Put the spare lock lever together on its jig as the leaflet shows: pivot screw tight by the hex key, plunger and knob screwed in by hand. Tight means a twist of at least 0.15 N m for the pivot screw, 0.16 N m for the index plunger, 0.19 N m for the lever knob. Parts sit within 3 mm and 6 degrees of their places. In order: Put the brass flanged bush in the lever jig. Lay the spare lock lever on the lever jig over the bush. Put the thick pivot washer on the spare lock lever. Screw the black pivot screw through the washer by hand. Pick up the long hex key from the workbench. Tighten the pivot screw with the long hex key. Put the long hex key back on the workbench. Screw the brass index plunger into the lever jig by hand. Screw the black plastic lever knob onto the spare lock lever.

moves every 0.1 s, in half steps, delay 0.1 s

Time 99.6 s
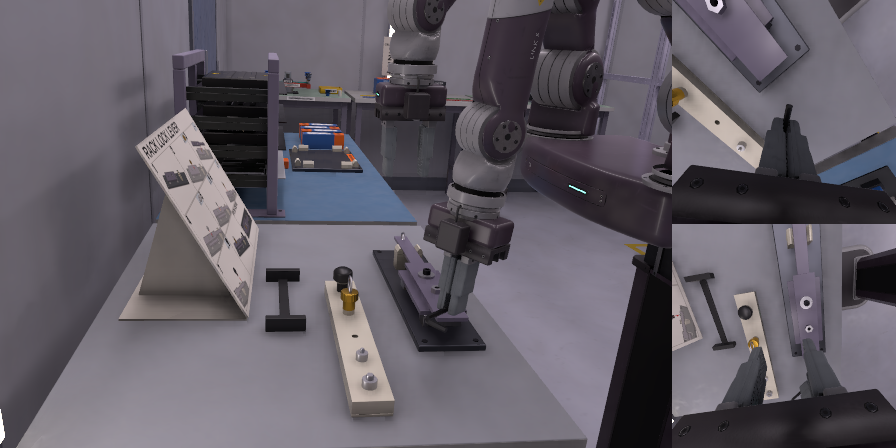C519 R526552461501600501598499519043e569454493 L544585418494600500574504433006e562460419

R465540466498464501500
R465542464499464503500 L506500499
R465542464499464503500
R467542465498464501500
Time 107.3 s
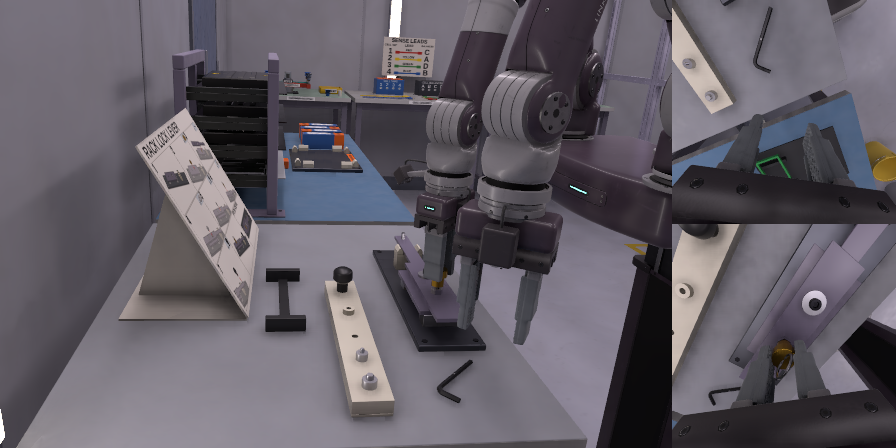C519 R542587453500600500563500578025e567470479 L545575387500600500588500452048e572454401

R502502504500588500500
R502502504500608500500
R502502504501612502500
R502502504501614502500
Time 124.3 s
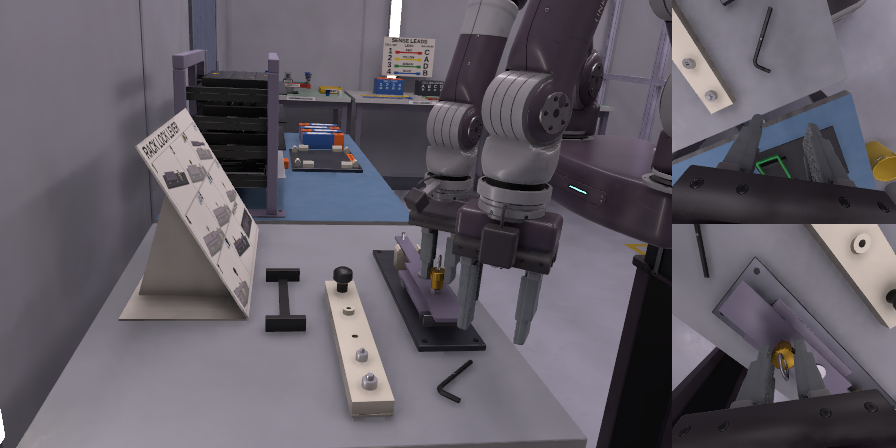C519 R542588453500600500413499549026e567471478 L545575387500600500588500452048e572454401

R501498502500500500514
hold
hold
hold
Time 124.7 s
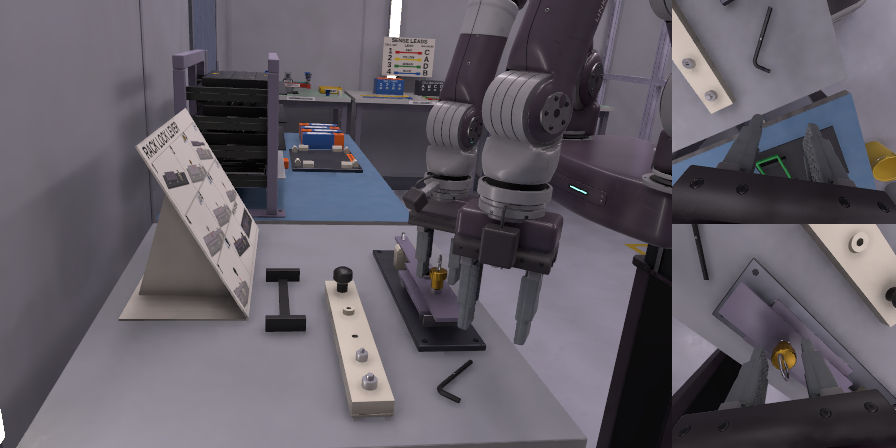C519 R542588453500600500413500549040e567471478 L545575386500600500588500452048e572454401

R502498504500492500500
R502498504499454498500
R504498503499412498500
R503500501500390500500
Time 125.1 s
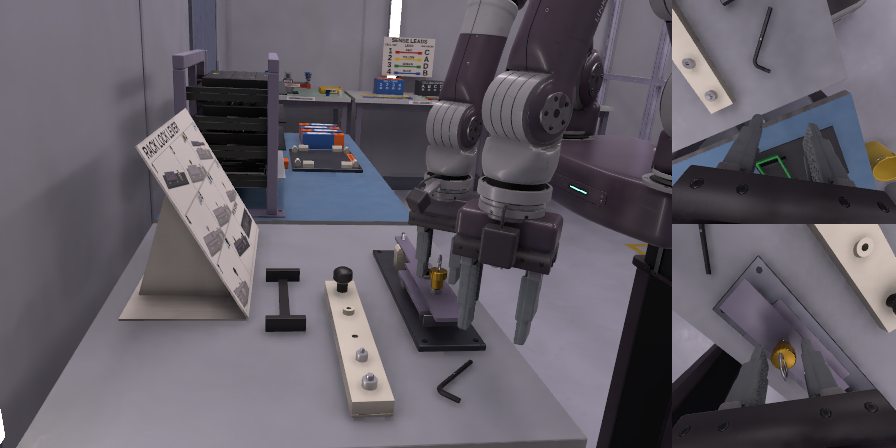C519 R542588453500600500407500537040e566471479 L545575386500600500588500452048e572454401

R503500501498386501500
R501498502497388499500
R502498504499388498500
R501498502500386500500
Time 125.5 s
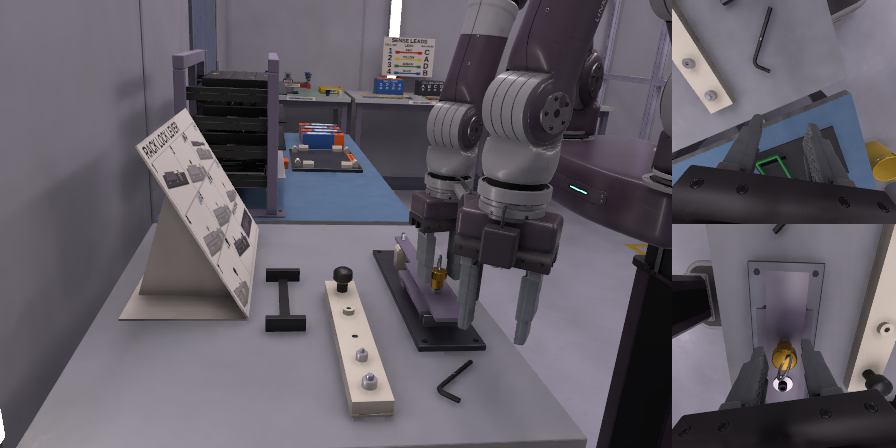C519 R542588453500600500409500458040e567471479 L545575386500600500588500452048e572454401

R501498502500386500500
R501498502499386498500
R502498504499388498500
R502498504500388500500
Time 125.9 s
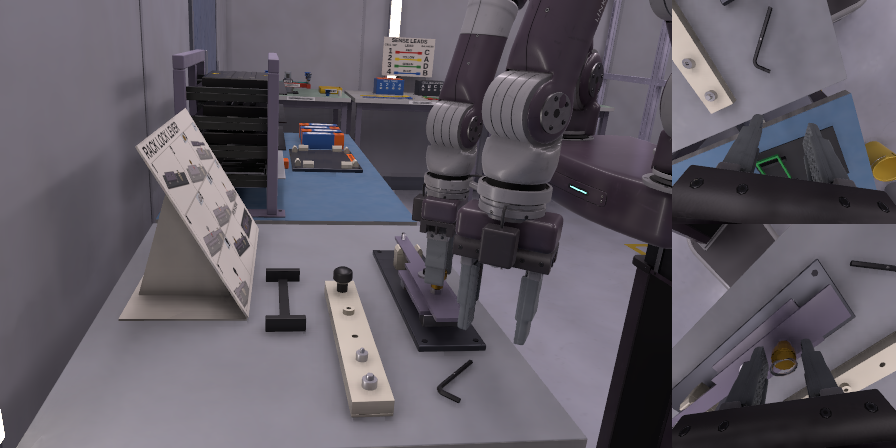C519 R542588453500600500481500402040e566471479 L545575386500600500588500452048e572454401

R504498503500388500500
R503500501499388498500
R501500502499386498500
R501498502498386501500
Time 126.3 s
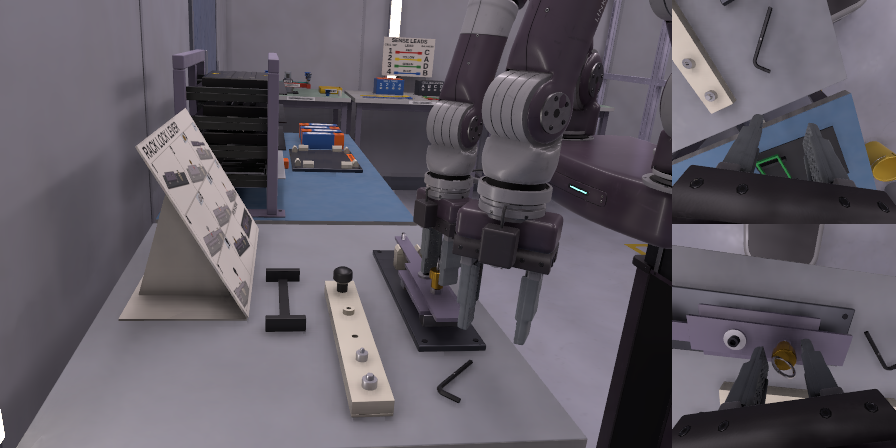C519 R542588453500600500551500414040e566471478 L545575386500600500588500452048e572454401

R501498502498386501500
R502498504500388500500
R502498504500388500500
R503498501500386500500
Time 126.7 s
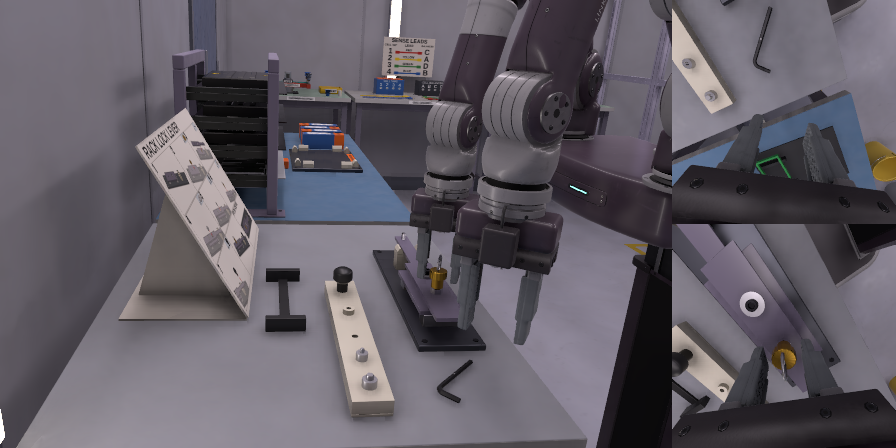C519 R542588453500600500598500480040e566471479 L545575386500600500588500452048e572454401

R503498501500386500500
R501498502499388498500
R502500504499388498500
R501500502498388501500
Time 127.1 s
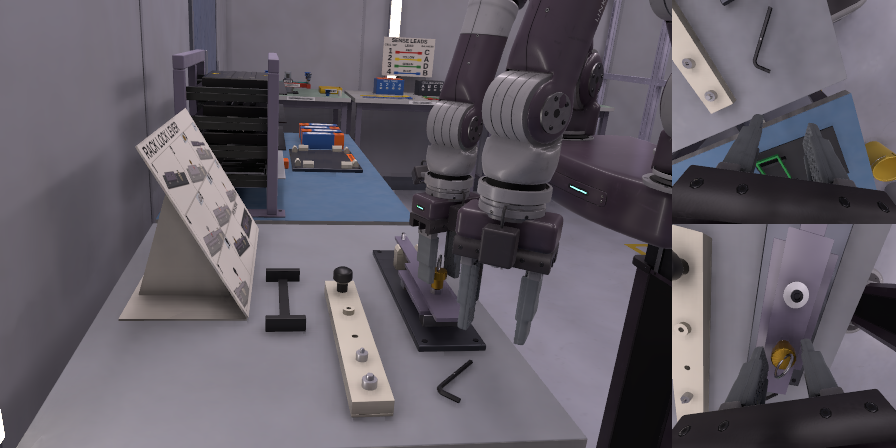C519 R542588453500600500581500559040e566471478 L545575386500600500588500452048e572454401

R501498502498386501500
R501498502500386500500
R502498504500388500500
R502498504499388498500
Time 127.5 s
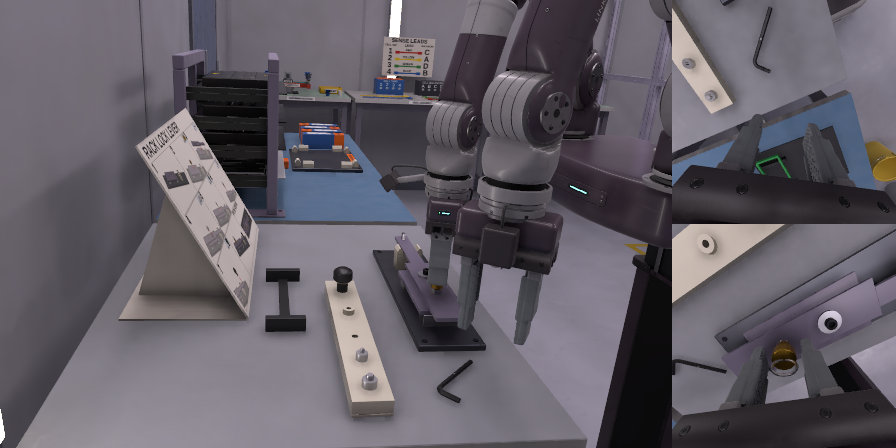C519 R542588453500600500511500599040e566471478 L545575386500600500588500452048e572454401

R501498502497394499500
R501498502498434501500
R503498501500476500500
R503498501500496500500
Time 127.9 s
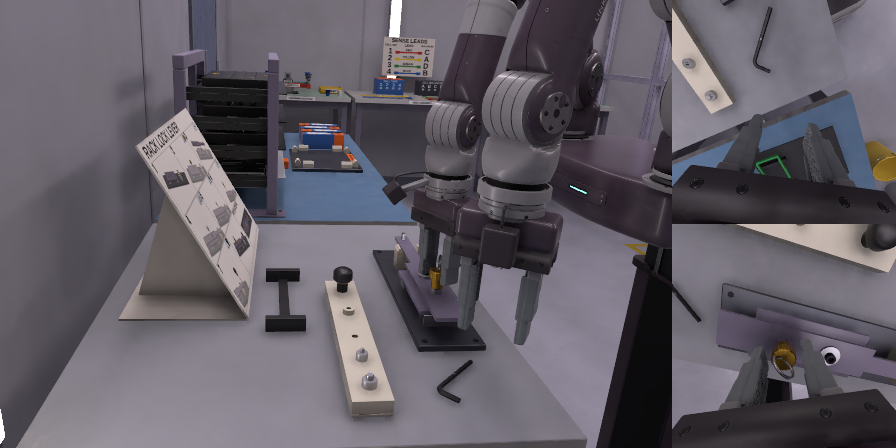C519 R542588453500600500445500583040e566470479 L545575386500600500588500452048e572454401

R501500502500500500460
hold
R502498504
hold
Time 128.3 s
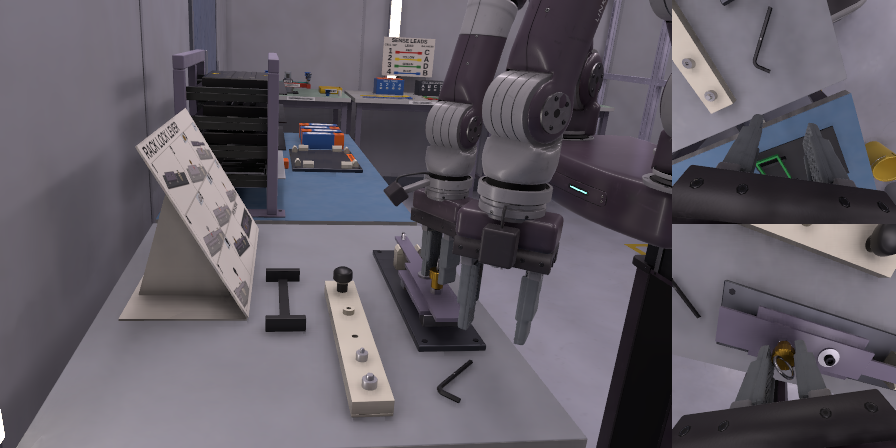C519 R542588453500600500443500582026e566471478 L545575386500600500588500452048e572454401

R502498504500508500500
R502498504500546500500
R502498504500588500500
R504498503501610502500
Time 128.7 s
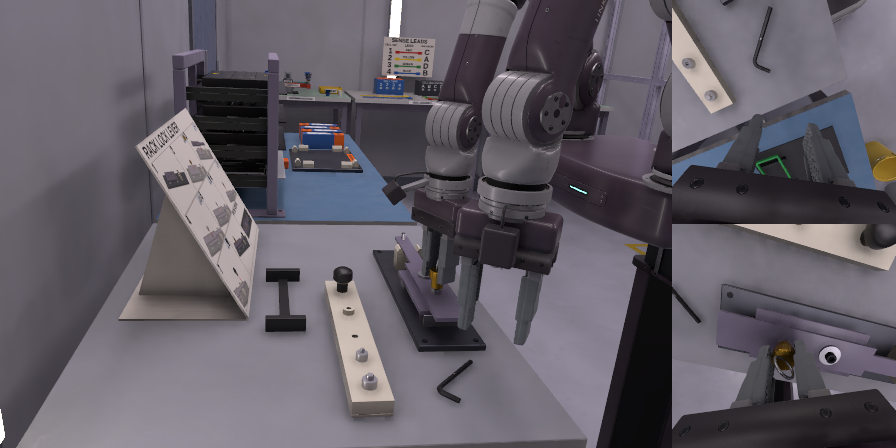C519 R542588453500600500455500589026e566471478 L545575386500600500588500452048e572454401

R503498501501612502500
R501498502500612500500
R501498502500614500500
R501498502503614501500
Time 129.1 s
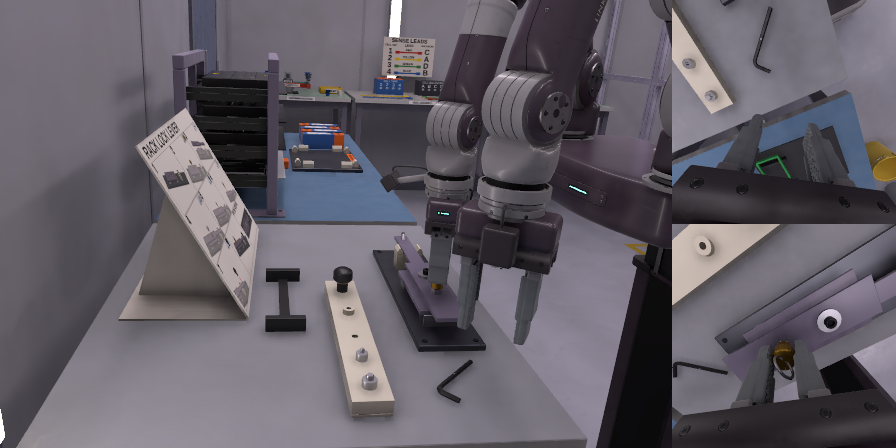C519 R542588453500600500534500594026e566471479 L545575387500600500588500452048e572454401

R501498502503612501500
R503498501500612500500
R504498503500614500500
R501498502500614500500
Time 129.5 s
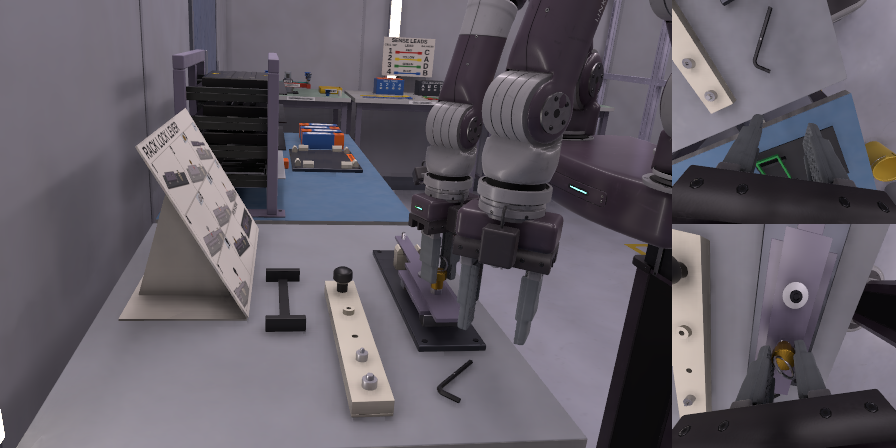C519 R542588453500600500592500539026e566471478 L545575386500600500588500452048e572454401

R501498502502614499500
R501498502502612499500
R501498502501612502500
R502498504501614502500
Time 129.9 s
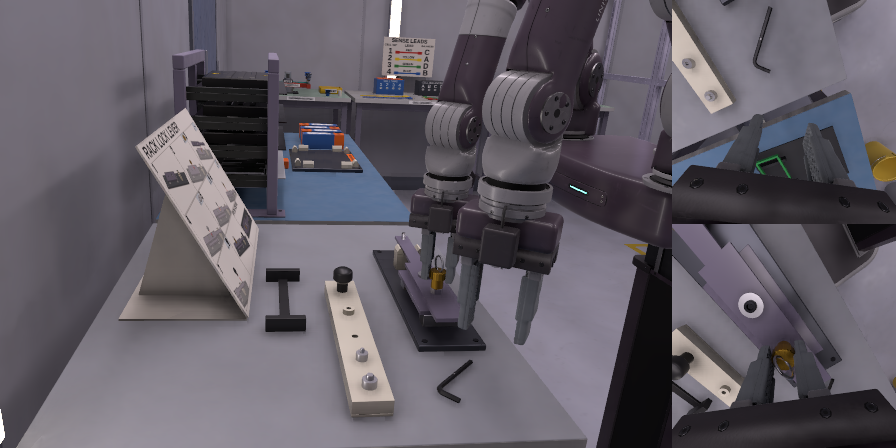C519 R542588453500600500591500458026e566471478 L545575386500600500588500452048e572454401

R504498503500614500500
R504498503500614500500
R503498501500612500500
R501498502500612500500
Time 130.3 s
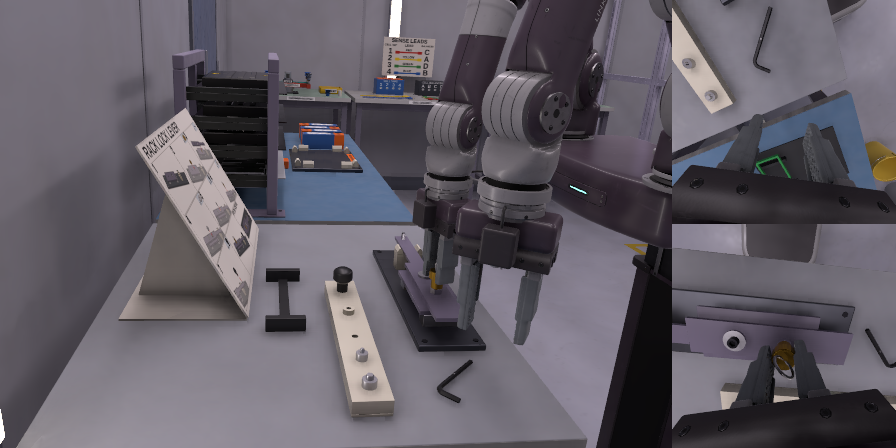C519 R542588453500600500529500404026e566471478 L545575386500600500588500452048e572454401

R501498502500614500500
R502498504500614500500
R502498504501614502500
R502498504503612501500
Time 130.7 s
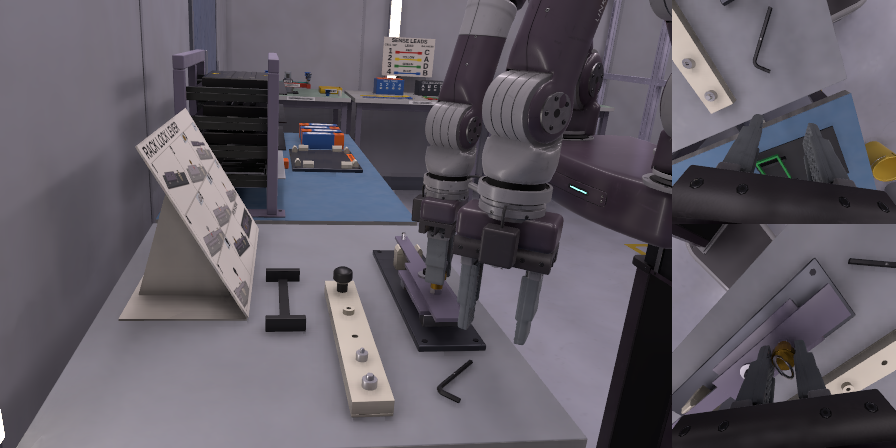C519 R542588453500600499449500414026e566471478 L545575386500600500588500452048e572454401

R504498503502612499500
R504498503500614500500
R503498501501614502500
R501498502500614500500
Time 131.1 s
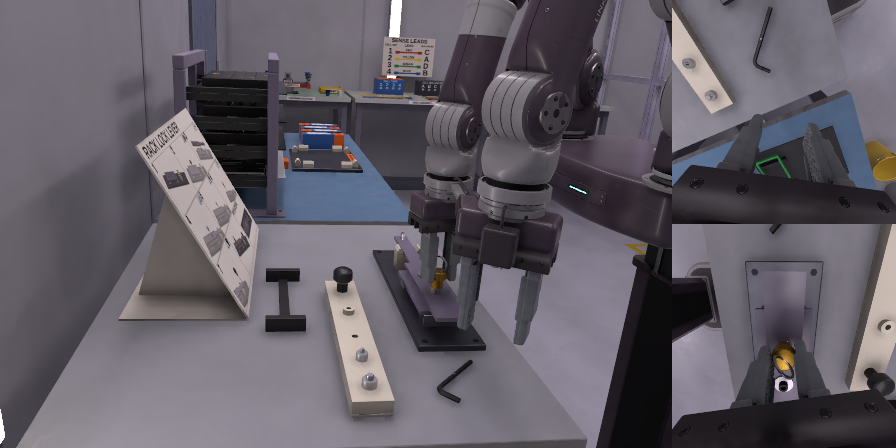C519 R542588453500600500400500490026e566471478 L545575386500600500588500452048e572454401

R501498502500606500500
R501498502500566500500
R504498503500524500500
R504498503500504500500
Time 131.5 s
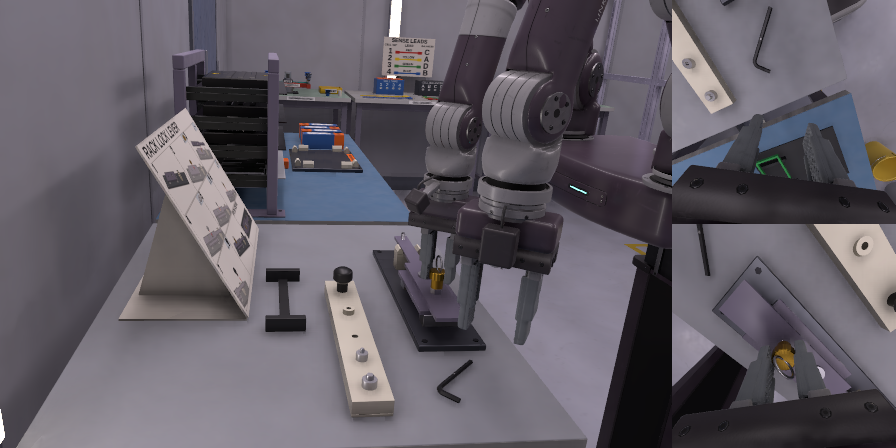C519 R542588453500600500412500547026e566471478 L545575386500600500588500452048e572454401

hold
hold
R501498502500500500515
R501498502500500500514
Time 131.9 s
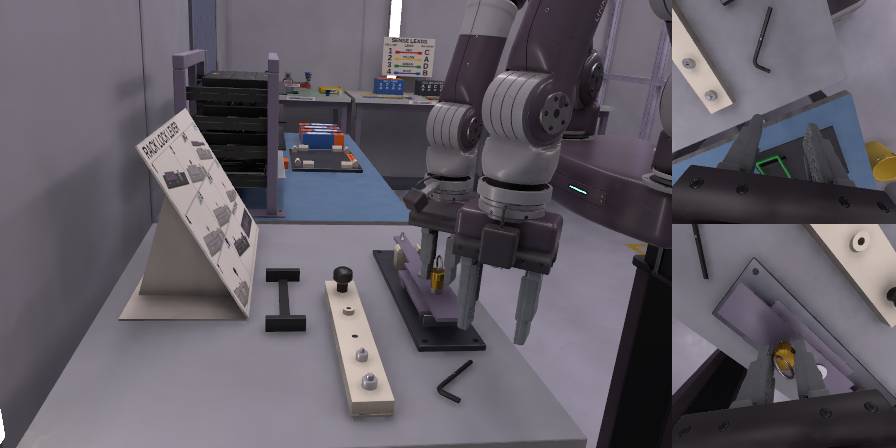C519 R542588453500600500413500549026e566471478 L545575386500600500588500452048e572454401

hold
hold
R501498502500494500500
R501498502500458500500
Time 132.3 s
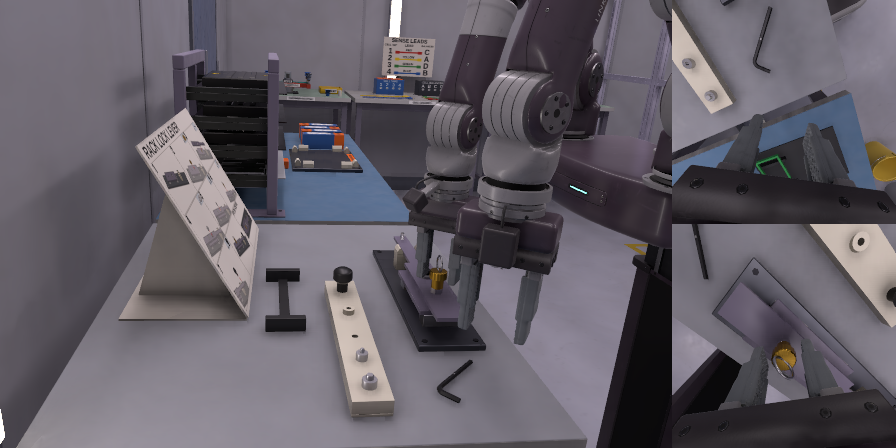C519 R542588453500600500413500549040e566471478 L545575386500600500588500452048e572454401

R504498503500418500500
R504498503499400498500
R501498502499396498500
R501500502500396500500
